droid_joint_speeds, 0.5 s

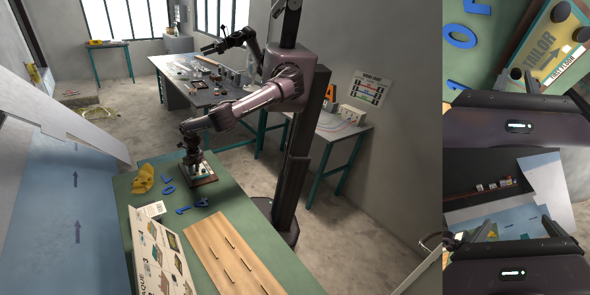R joints -12 59 61 144 -73 -9 -73, 451 -313 588, 93 23 -29, 23 -97 -2, 110. L joints 73 29 -110 78 -59 -9 -77, 481 158 69, 0 0 -100, -60 -80 0, 36. Torso joints 887. Base. Camera 334 1091 878, 0 -82 -57, -100 -2 2

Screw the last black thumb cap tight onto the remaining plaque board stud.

[0.00, 0.00, 0.00, 0.00, 0.00, 0.00, 0.00, 0.00, 0.05, 0.04, 0.02, 0.08, -0.06, 0.00, 0.04, 0.67, 0.000, 0.000, 0.000, 0.000]
